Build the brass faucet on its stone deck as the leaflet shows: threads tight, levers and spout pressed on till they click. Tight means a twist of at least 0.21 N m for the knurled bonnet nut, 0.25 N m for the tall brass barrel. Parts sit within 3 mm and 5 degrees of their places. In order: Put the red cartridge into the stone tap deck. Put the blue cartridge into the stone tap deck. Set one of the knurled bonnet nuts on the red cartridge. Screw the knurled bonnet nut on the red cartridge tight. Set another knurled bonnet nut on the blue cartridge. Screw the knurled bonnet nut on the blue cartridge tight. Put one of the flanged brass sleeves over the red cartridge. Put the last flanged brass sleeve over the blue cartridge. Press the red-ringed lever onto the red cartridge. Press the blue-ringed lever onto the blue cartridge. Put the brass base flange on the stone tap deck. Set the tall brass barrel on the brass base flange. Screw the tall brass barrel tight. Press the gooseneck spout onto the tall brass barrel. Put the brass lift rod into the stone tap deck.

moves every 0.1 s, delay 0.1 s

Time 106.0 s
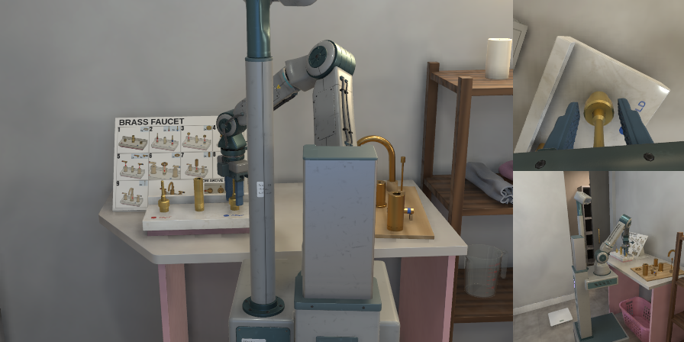C517 R481659690500600501572501431044e547557650

R501500500501444500500
R500500500501445500500e518516514
R500500500500445500500
R500500501500444500500
R500500500500444500500
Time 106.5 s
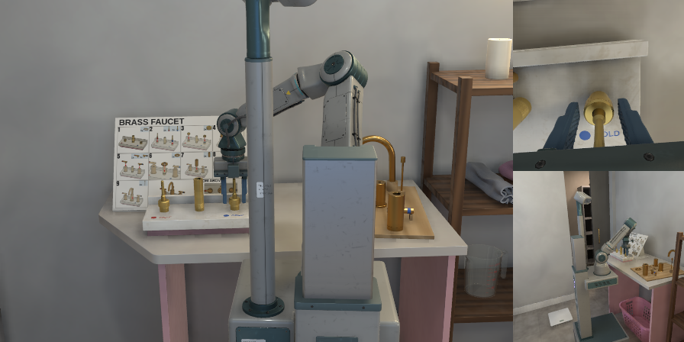C517 R481659691499600501597500526044e556566658

R499500499500444499500
R500500500500445499500
R500500500500445500500e513522514
R500500500500444500500
R500500500500444500500
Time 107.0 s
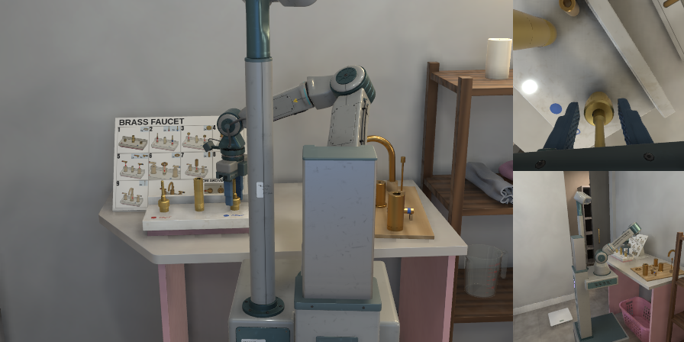C517 R481659690500600501528499596044e562576665

R500500500500444500500
R500500499500445499500e508521511
R500500500500445499500
R500500500500444500500
R500500500500444500500
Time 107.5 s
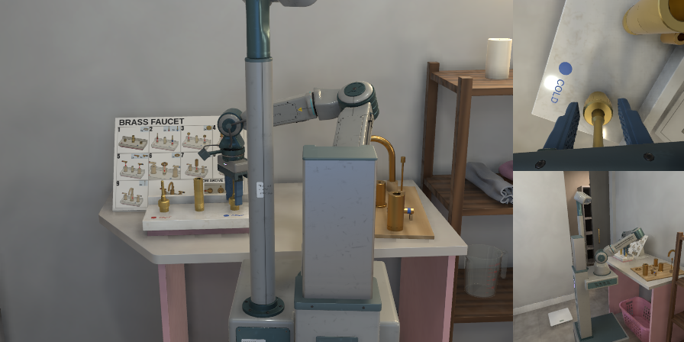C517 R481659690499600501432499574044e566587670

R500500500500444500500e505521509
R500500500501444499500
R500501500501445499500
R500500500500445499500e502518507
R500500500500447499500
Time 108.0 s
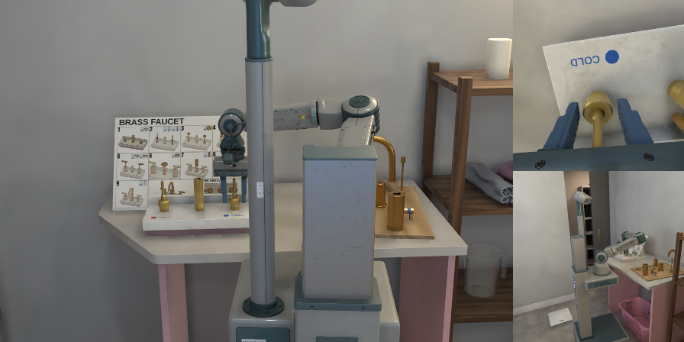C517 R481659690500600502402500481044e568597674

R500500500500458500500
R500500499500473500500
R500500500500487500500e500506502
hold
hold
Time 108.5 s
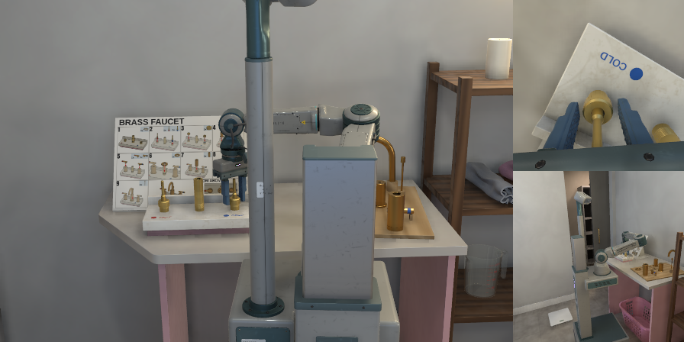C517 R481659690499600501420500440044e569601676

R500500500500500500478
hold
hold
hold
R500500499500503500500
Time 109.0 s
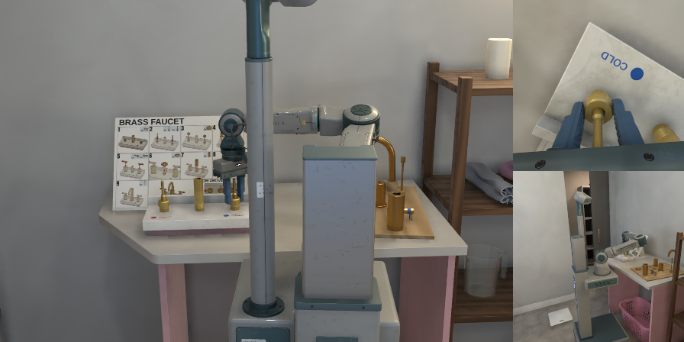C517 R481659691499600501420500440032e569601676

R500500499500514500500
R500500499500528500500
R500500499500540500500e499488496
R500500499500548500500
R500500499500552501500e498486495
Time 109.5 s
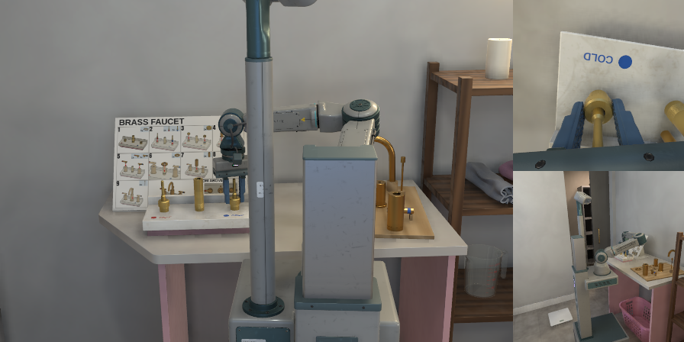C517 R481659691500600502400500491032e568596674

R499500499500553501500
R499500499500553501500
R499500499500553501500e497484493
R499500499500553501500
R499500499500553502500
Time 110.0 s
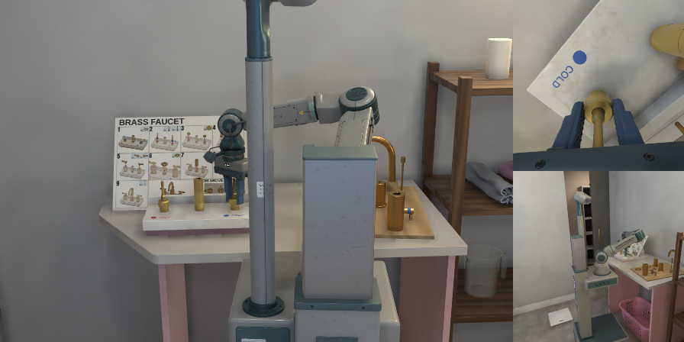C517 R482659691501600501436499577032e566587670

R498500499500553502500
R498500500500553501500e494482491
R498501500500553501500
R498501500500552501500
R498501500500552501500e491482489
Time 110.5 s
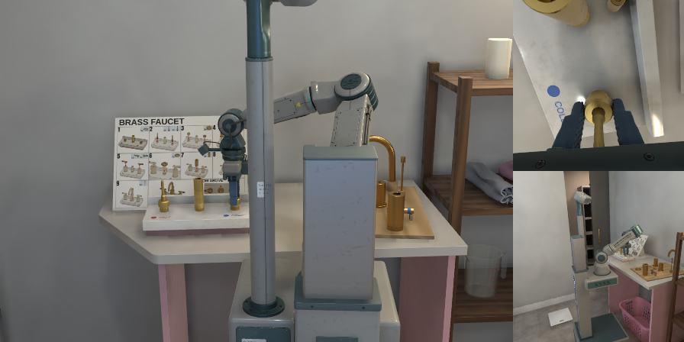C517 R482659690500600501528499596032e562576665

R498501500500553501500
R498501501500553500500
R499501501500553500500e488482488
R499501501501552500500
R499501501501552500500
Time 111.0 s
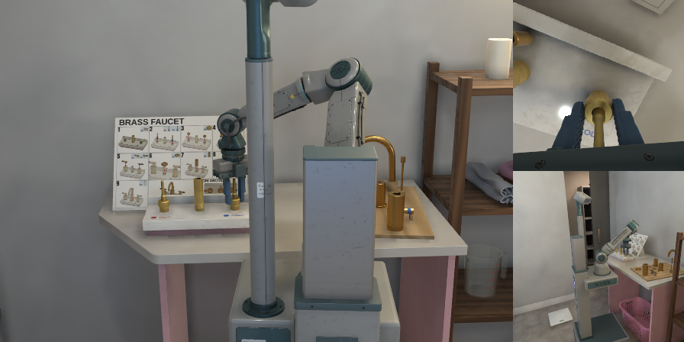C517 R481659690500600501595500532032e556567658

R499501501501553501500
R499501501500553501500
R499501501500553500500e486487489
R500501501500553500500
R500501501500552500500
